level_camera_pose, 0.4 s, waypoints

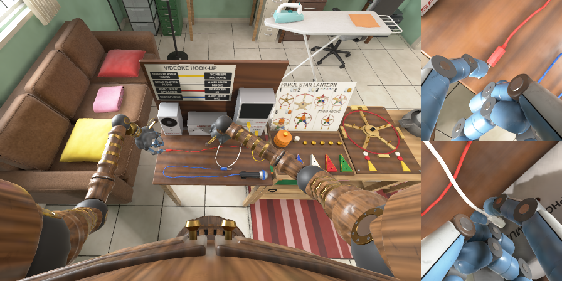R 65 944 581, 1 93 38, 2 -38 93, 0, tips 0 22 144, 13 -13 179, 0 -24 103, -8 -13 177. L -293 953 501, 45 89 2, 89 -45 2, 0, tips 0 -22 147, 20 0 179, 0 24 103, -20 0 179. Base. Head 0 60. Camera 1009, 0 87 50, 100 0 0
R516736395501593538502462593000t500500500i500500500m500500500r500500500 L427738375545589502589455502000t500500500i500500500m500500500r500500500 B500500500 E500500

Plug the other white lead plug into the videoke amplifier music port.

R517735398501592539502461592000t500506492i487512494m500499508r515516491 Lt500494490m500502508r500500499 E501500
